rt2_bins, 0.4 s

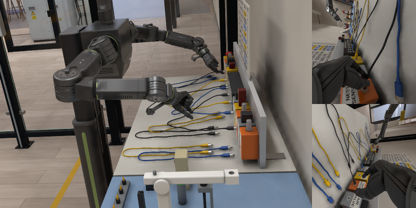R 419 -402 171, 64 2 -76, 0 100 3, 20, tips 13 17 105, 13 62 106, 5 37 62, -8 34 55, -18 32 50. L 548 415 64, 63 -2 -77, 0 100 -3, 0, tips 11 -29 105, 14 -43 105, 6 -37 53, -8 -36 47, -18 -35 43. Base. Camera 476 -1630 721, -13 92 -38, 99 10 -10

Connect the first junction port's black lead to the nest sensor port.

0 128 128 128 128 128 128 193 128 128 128 128 128 128 128 128 128 128 128 128 128 128 128 125 127 128 128 128 128 255 128 139 130 126 114 132 128 128 132 128 129 130 128 129 130 128 128 128
